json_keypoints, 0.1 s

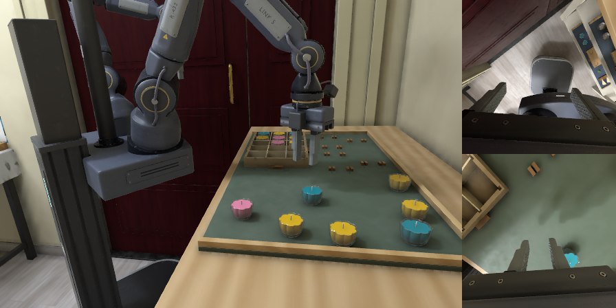R 252 -534 928, 0 0 -100, 6 -100 0, 33. L 308 163 1097, 0 0 -100, 0 -100 0, 110. Base. Camera -286 -938 1166, 59 74 -32, 77 -63 -5
{"right": {"points": [251.7, -534.7, 1048.4, 250.2, -507.9, 928.5, 253.1, -560.9, 928.4]}, "left": {"points": [308.0, 162.5, 1216.5, 307.8, 97.7, 1096.4, 307.8, 227.7, 1096.6]}, "base": [0.0, 0.0, 0.000]}

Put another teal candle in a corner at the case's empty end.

{"right": {"points": [218.1, -569.7, 1047.2, 213.3, -532.1, 927.4, 222.7, -606.6, 927.1]}, "left": {"points": [307.8, 162.4, 1216.6, 307.7, 97.5, 1096.5, 307.7, 227.5, 1096.6]}, "base": [0.0, 0.1, 0.000]}
